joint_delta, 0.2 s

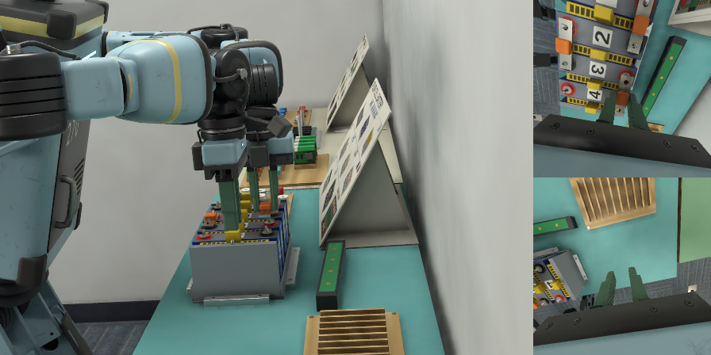R joints 124 70 -110 125 93 -85 -121, 376 -331 207, 0 -2 -100, -10 -99 2, 24. L joints 102 0 -94 84 -93 86 -11, 422 -79 149, 0 0 -100, 100 -10 0, 20. Torso joints 484. Base. Camera 440 -1474 572, -1 97 -26, 100 -1 -9

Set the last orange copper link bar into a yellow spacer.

R500501500500500500499500 L495499496497495494499495
